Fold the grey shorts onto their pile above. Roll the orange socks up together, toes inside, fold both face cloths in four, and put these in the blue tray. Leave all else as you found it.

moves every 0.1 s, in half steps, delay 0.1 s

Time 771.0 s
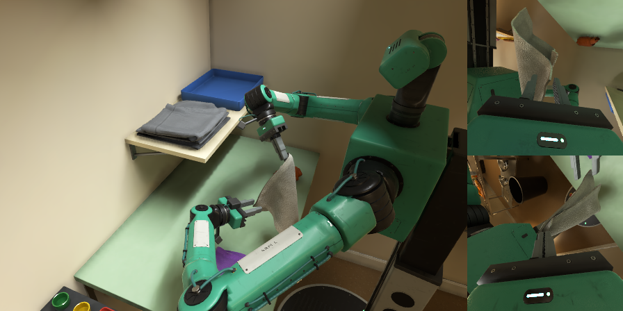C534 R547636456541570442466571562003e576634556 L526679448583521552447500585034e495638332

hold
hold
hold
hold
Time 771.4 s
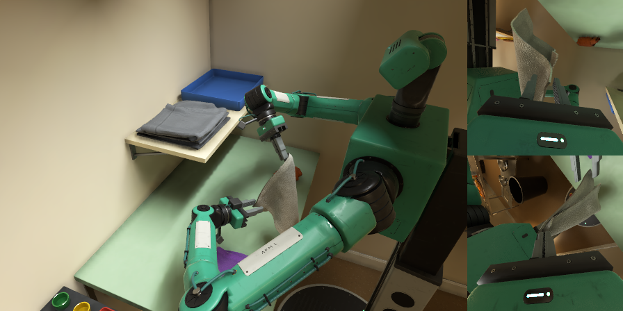C534 R547636456541570442466571562003e576634556 L527680448583521552447500584034e495640332

hold
hold
L502498501500500500492
hold
hold
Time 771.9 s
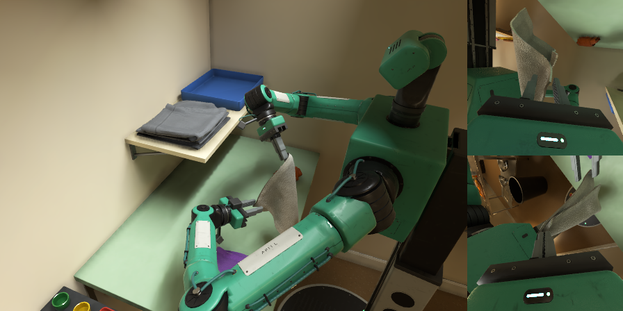C534 R547636456541570442466571562003e576634556 L527680448583521552447500584026e495640332

L504498500500500500492
hold
L504498500500500500492
hold
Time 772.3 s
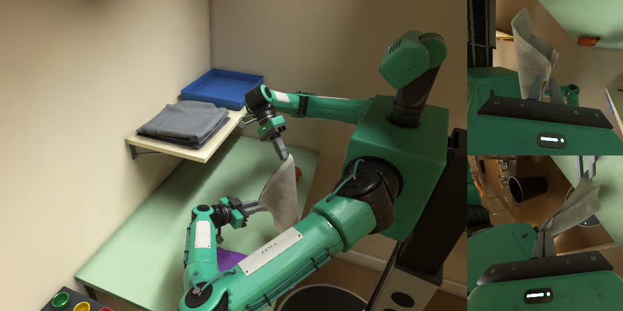C534 R547636456541570442466571562003e576634556 L527680448583521552447500585010e495640332

L502500501500500500496
hold
L502498501500500500497
hold
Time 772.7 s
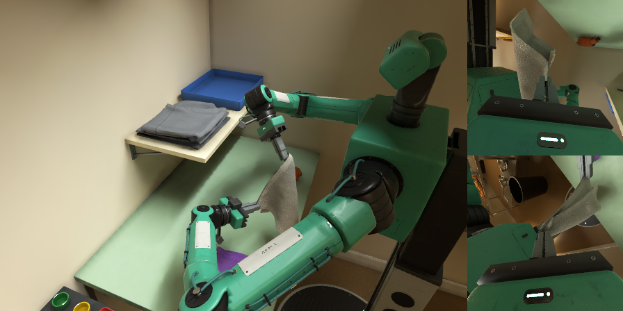C534 R547636456541570442466571562003e576634556 L527680448583521552447500585003e495640332

hold
hold
hold
hold
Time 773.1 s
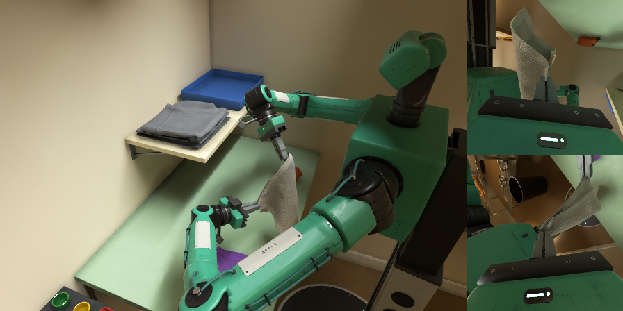C534 R547636456541570442466571562003e576634556 L527680448583521552447500585003e495640332

hold
hold
hold
hold
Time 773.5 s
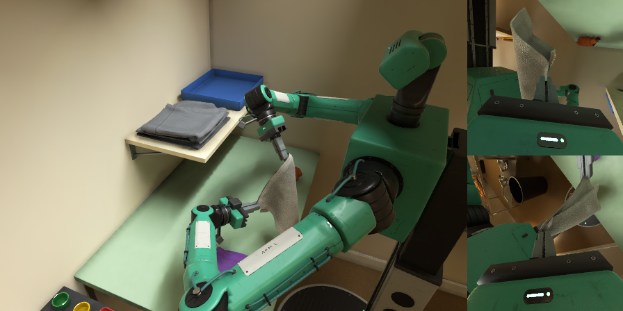C534 R547636456541570442466571562003e576634556 L527680448583521552447500585003e495640332

hold
hold
R503500506500506500500 L503496502501498503500
R503500511503512499500e514494515 L502492501499496506500
R502500517504520498500e524490526 L502488501496494507500
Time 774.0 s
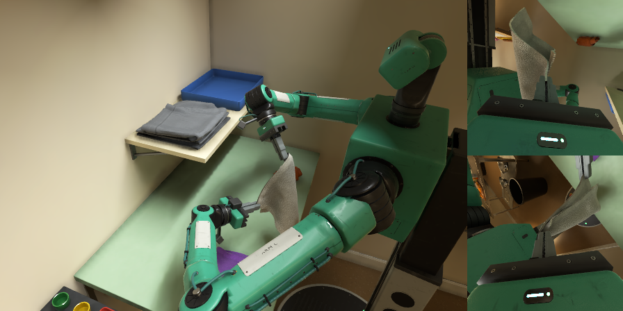C534 R546637456539570441468571563003e577634557 L527679448582522553446499584003e495640332

R501502519504526498500 L501486503495492509500
R500504521504528498500 L501486503495492509500
R501502522505528499500 L499486502495490509500
R499502522505530499500 L499486502497490510500
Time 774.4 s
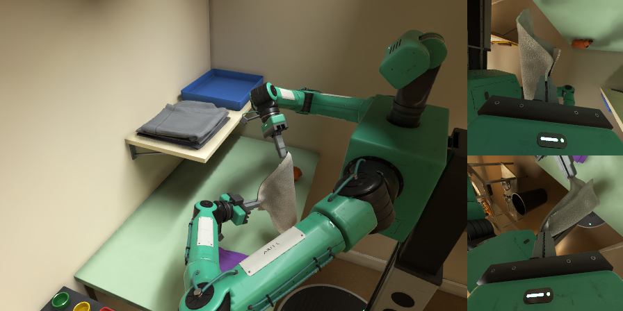C534 R546637460529572437482569570003e583633562 L526677449578528556442499581003e496636329

R499502522504530498500 L499486502497492510500
R500504523504528498500 L499484502495492509500
R501504522505528499500 L499486502495492509500
R500504521505530499500e533484523 L501486503495492509500
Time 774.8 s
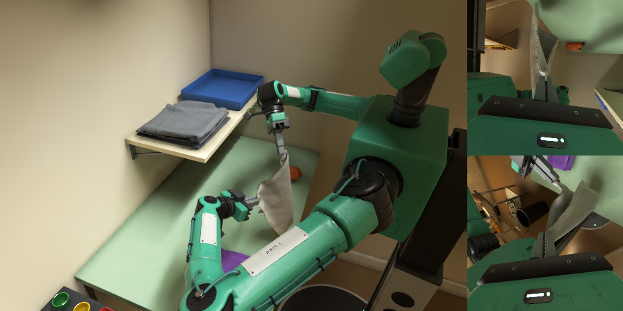C534 R545638465516574434498567574003e590632568 L526674449572535560437497577003e496633326

R500504521505530496500 L499486502496490511500
R501504522505528496500 L499486502496490511500
R501504522504528498500 L499486502495492509500
R499504522505530499500 L500486504495492509500
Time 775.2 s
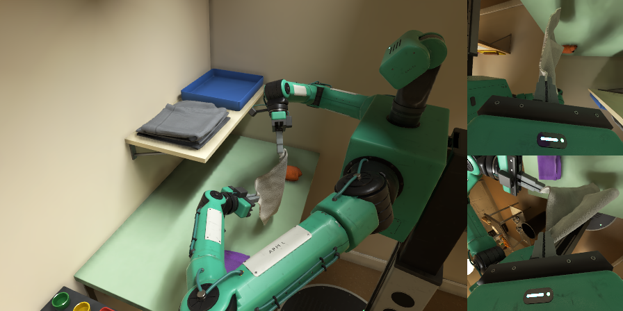C534 R545639469504576435516564575003e597629573 L525671449565542563432495573003e497629324

R499504522505530499500 L500486504495492509500
R500504521504528498500 L499486502495492509500
R500504521504528498500 L499486502497490510500
R500504521504530498500 L499488502497490510500
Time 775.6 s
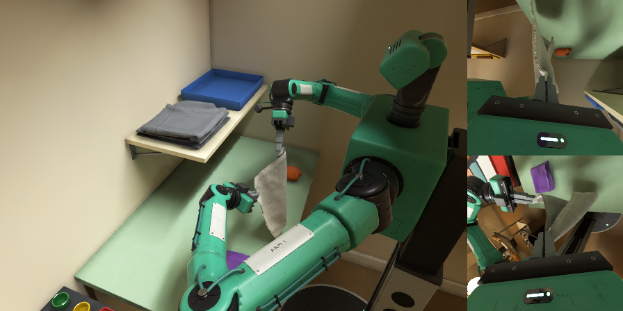C534 R544641474491578438533561572003e604627576 L524669450558549565428493569003e497626323

R500504521506530497500 L499488502495492509500
R500506521506528497500 L499488502494492510500
R500506521504528498500e524484511 L498486503494492510500
R500506521502528497500 L499488502495492509500
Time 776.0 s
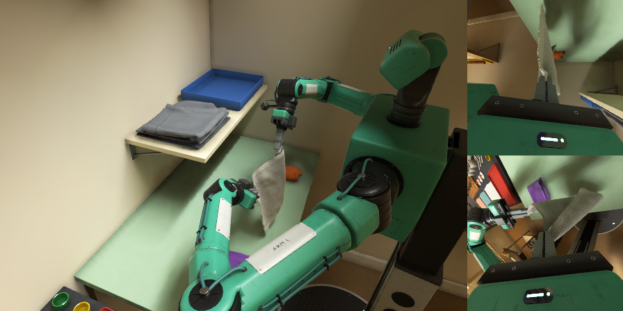C534 R543642478480580444549558566003e609625579 L523667450550555567425490565003e497623322

R500504521502530497500 L499488502495490509500
R500506521500530496500 L499488502495490509500
R500506521500528493500 L499488502493490508500e494478506
R500508521500528493500 L498488503494490506500e494480506
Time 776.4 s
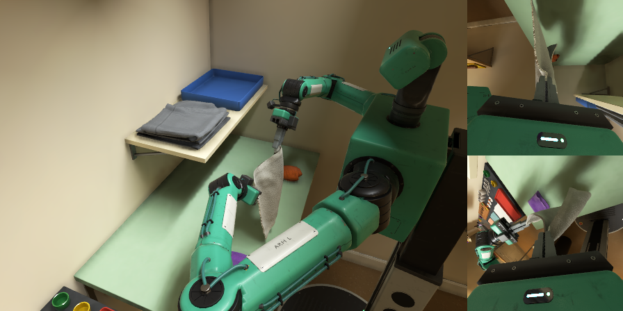C534 R542644483471582450564556554003e614623581 L523664451542560568421488560003e497620321

R498508520500528496500 L498488503493492508500
R498506520500530496500 L501490503492492507500
R500506521499530495500 L502488501492490507500
R500506521499528495500 L499488502493490508500
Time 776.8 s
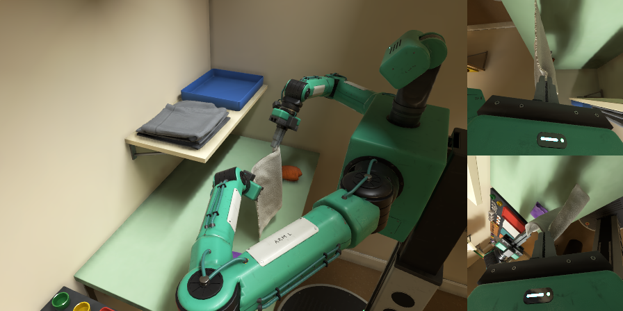C534 R542645487465583456576553539003e617622582 L522662451535566566418488556003e496616322

R501508519500528493500 L498488503493492508500
R500508521500530493500 L501490503493492508500
R498508520499530495500 L499488502494490506500
R498508520499528495500 L498488503494490506500
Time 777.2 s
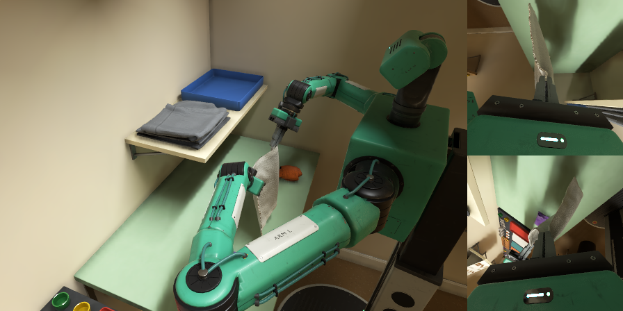C534 R541647492460584464585549521003e619622582 L521660452527571565415486551003e495614324

R501508519499528495500 L500488504493490508500
R500508521499530495500 L500490504493490508500
R498508520499530495500 L499490502493490508500
R498510520501528494500 L499488502493492508500
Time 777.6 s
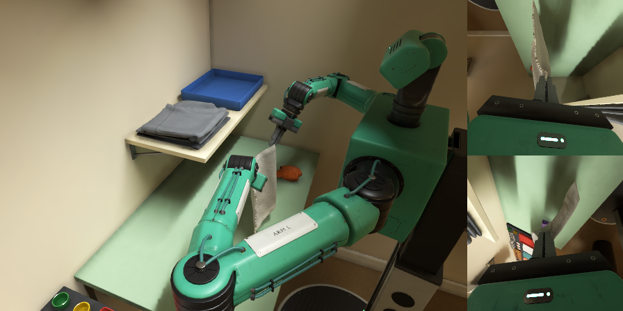C534 R540649496457585472589546502003e621622583 L521658453519575563412484545003e493612326

R499510518501528494500 L499488502493492508500
R499510518499528495500 L500490504493490508500
R499508518499528495500 L500490504493490508500
R500508521499530495500 L498490503493490508500
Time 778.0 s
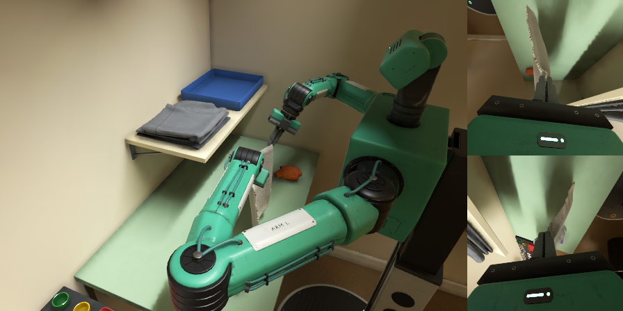C534 R539652500456587480589542483003e620622583 L520656453511579560411481540003e491609330

R501508519499528495500 L499490502494490506500
R499508513500522496500e494494499 L500492500497494505500
R499504509500514496500 L502496501498496503500
R501502503501508498500
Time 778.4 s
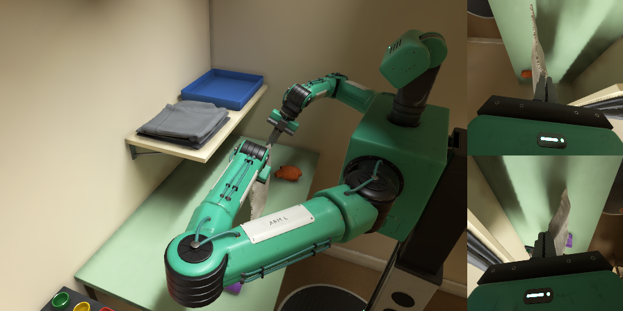C534 R539654504456589488586538467003e619621582 L519654454504581558409479536003e490607333

L503498499
R503498499
hold
hold
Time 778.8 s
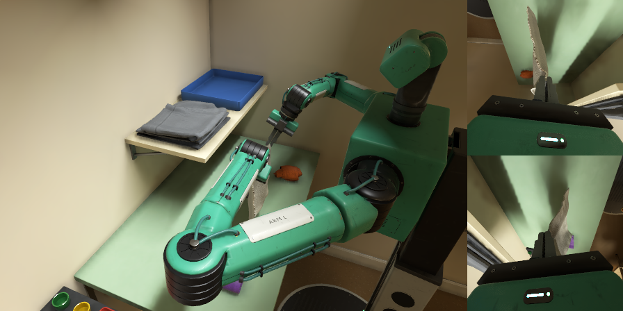C534 R539654504456589490586538465003e619621582 L519654454504582558409479536003e489607334

hold
hold
hold
hold
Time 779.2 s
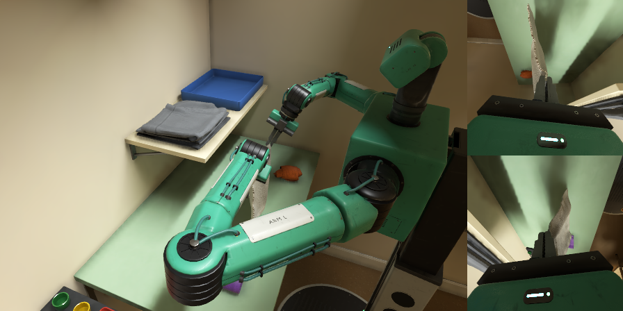C534 R539654504456589490586538466003e619621582 L519654454504582558409479536003e489607334

hold
hold
hold
hold
